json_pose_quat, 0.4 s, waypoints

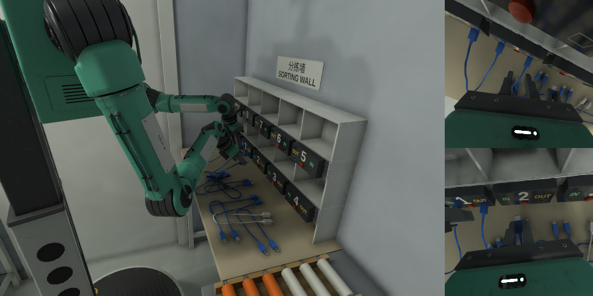R 593 -65 122, 66 -11 -75, -17 -98 -1, 15. L 635 34 158, 32 0 -95, -3 -100 -1, 26. Base. Camera 0 -775 605, 51 75 -42, 83 -56 1
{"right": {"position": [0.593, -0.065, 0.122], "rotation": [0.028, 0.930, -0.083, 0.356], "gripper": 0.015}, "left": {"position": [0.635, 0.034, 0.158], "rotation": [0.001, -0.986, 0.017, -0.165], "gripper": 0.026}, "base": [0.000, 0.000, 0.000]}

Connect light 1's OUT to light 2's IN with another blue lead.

{"right": {"position": [0.594, -0.053, 0.118], "rotation": [0.036, 0.929, -0.100, 0.354], "gripper": 0.000}, "left": {"position": [0.607, 0.054, 0.176], "rotation": [0.007, -0.995, -0.086, -0.046]}}
